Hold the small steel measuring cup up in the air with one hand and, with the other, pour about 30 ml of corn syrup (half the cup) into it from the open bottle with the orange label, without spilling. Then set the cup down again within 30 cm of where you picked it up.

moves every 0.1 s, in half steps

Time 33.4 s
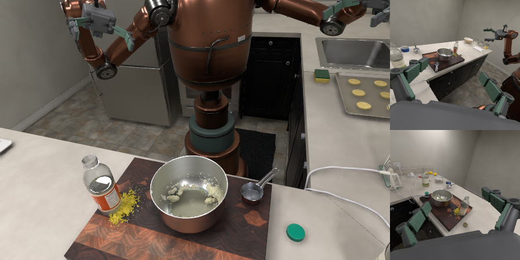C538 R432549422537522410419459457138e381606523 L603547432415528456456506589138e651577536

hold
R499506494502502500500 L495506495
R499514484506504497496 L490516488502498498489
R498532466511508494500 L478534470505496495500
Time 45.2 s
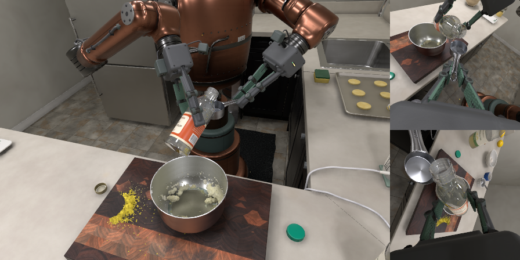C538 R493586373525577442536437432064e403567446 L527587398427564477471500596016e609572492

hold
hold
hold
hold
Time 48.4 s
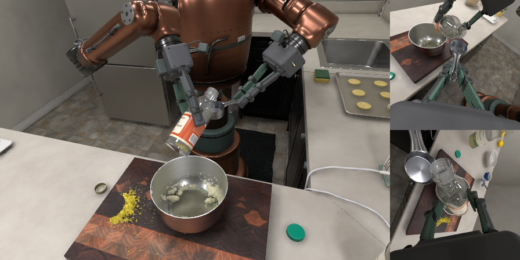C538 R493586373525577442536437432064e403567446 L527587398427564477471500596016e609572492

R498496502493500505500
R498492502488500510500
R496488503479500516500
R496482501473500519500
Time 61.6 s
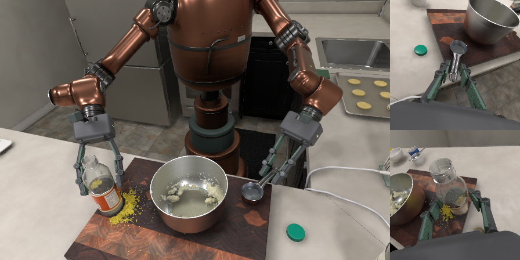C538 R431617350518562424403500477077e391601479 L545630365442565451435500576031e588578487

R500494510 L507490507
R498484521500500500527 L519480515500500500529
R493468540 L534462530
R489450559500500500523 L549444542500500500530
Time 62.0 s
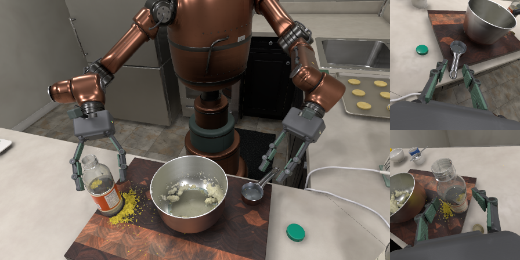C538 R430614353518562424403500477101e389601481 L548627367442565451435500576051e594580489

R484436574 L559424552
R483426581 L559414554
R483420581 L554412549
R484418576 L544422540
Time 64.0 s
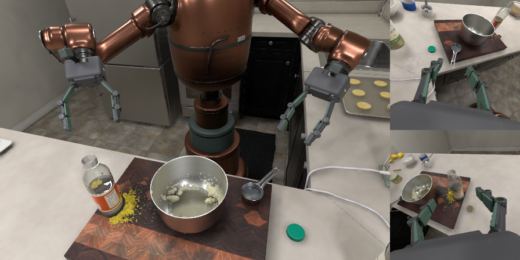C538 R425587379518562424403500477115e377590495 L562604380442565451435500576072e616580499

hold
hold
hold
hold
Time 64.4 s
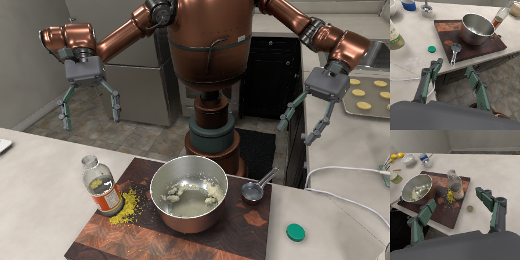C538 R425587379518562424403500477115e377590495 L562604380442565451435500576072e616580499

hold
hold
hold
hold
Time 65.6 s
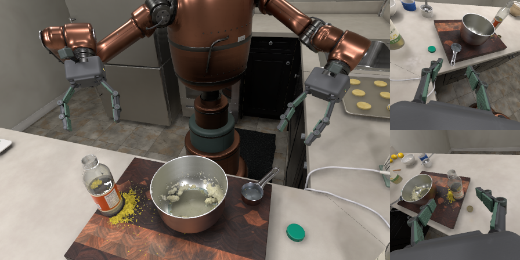C538 R425587378518562424403500477115e377590495 L562604380442565451435500576072e616580499

hold
hold
hold
hold
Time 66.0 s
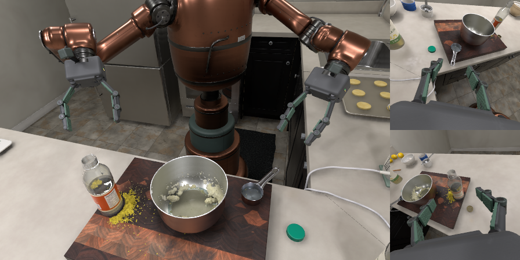C538 R425587378518562424403500477115e377590495 L562604380442565451435500576072e616580499

hold
hold
hold
hold
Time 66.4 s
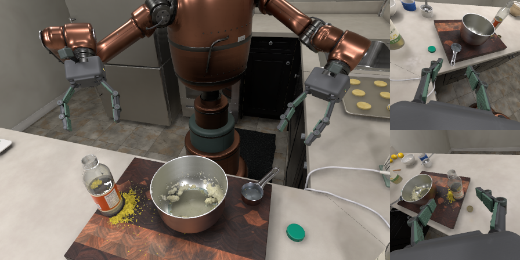C538 R425587378518562424403500477115e377590495 L562604380442565451435500576072e616580499

hold
hold
hold
hold
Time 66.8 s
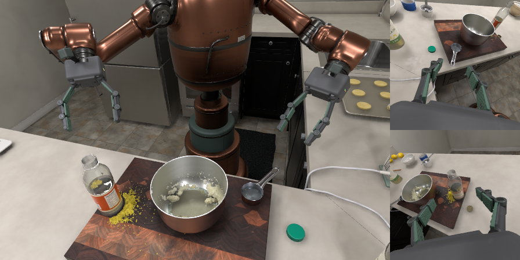C538 R425587378518562424403500477115e377590495 L562604380442565451435500576072e616580499

hold
hold
hold
hold
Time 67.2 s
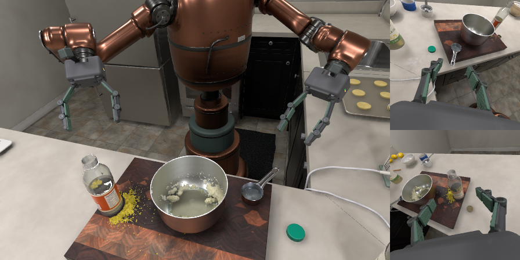C538 R425587378518562424403500477115e377590495 L562604380442565451435500576072e616580499

hold
hold
hold
hold
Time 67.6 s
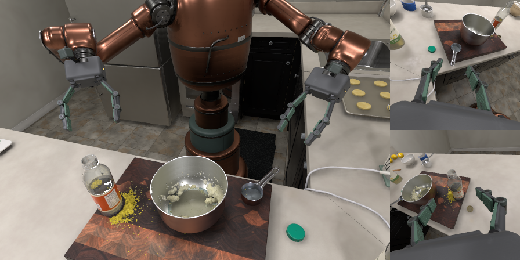C538 R425587378518562424403500477115e377590495 L562604380442565451435500576072e616580499

hold
hold
hold
hold
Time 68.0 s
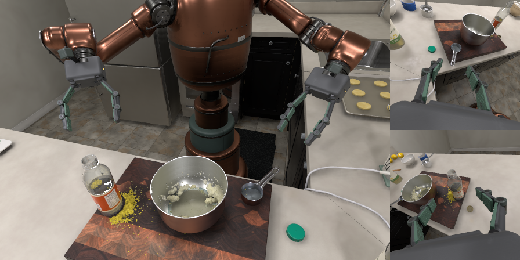C538 R425587378518562424403500477115e377590495 L562604380442565451435500576072e616580499

hold
hold
hold
hold
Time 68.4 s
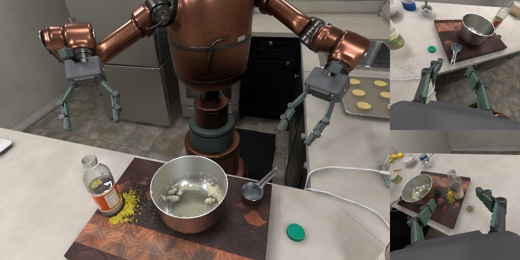C538 R425587378518562424403500477115e377590495 L562604380442565451435500576072e616580499

hold
hold
hold
hold
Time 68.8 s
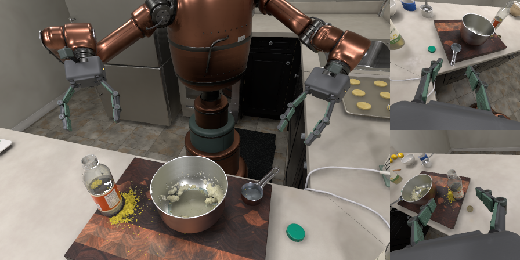C538 R425587378518562424403500477115e377590495 L562604380442565451435500576072e616580499

hold
hold
hold
hold
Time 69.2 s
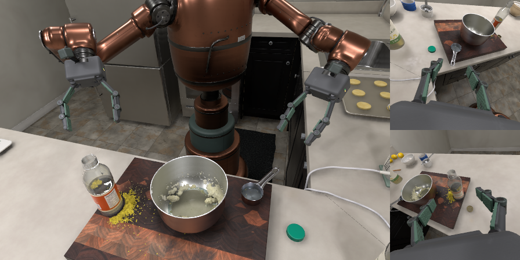C538 R425587378518562424403500477115e377590495 L562604380442565451435500576072e616580499

hold
hold
hold
hold
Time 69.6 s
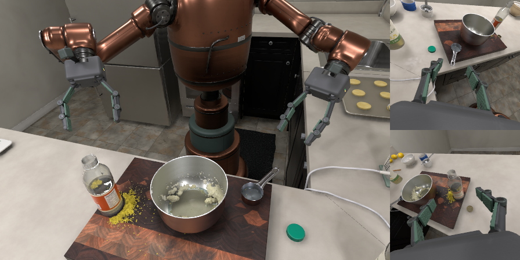C538 R425587378518562424403500477115e377590495 L562604380442565451435500576072e616580499

hold
hold
hold
hold
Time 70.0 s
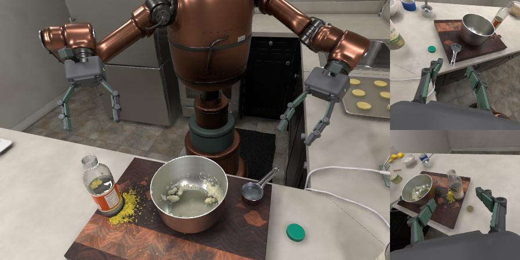C538 R425587378518562424403500477115e377590495 L562604380442565451435500576072e616580499

hold
hold
hold
hold
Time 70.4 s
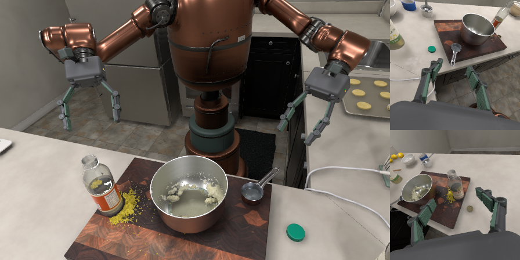C538 R425587378518562424403500477115e377590495 L562604380442565451435500576072e616580499

done
